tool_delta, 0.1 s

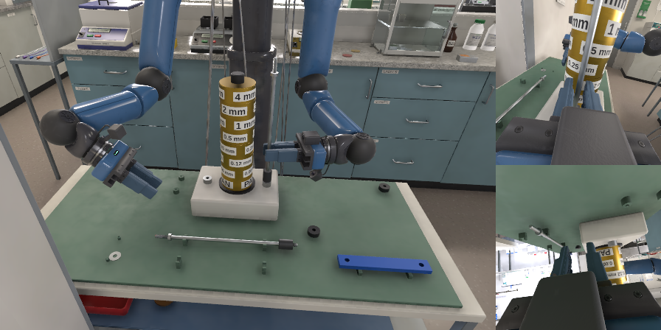R -209 451 575, 76 64 -5, 6 0 100, 26. L 59 388 637, -99 0 -11, -11 0 99, 18. Base. Camera 547, 1 56 83, 100 -2 0

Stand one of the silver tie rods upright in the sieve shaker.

R500500500500500500500 L500500500500500500508 B500500500
